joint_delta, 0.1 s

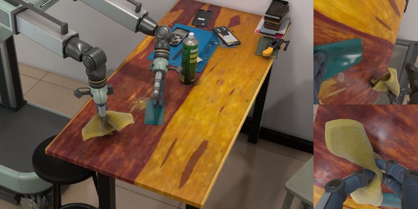R joints 12 86 202 3 -82 -138, 675 -295 91, 8 4 -100, -58 82 -1, 0, tips 0 7 140, 12 20 146, -12 21 146. L joints -6 78 268 52 -63 96, 779 -84 73, 25 -73 -63, 20 -60 77, 126, tips 0 75 145, 12 -74 146, -12 -74 147. Torso joints 614. Camera 1396 -1474 1254, -32 71 -62, 90 43 3

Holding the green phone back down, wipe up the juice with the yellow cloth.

R475520475525531600500t500516488i500480492m500483494 L501493502513502489500i500494498m500492497
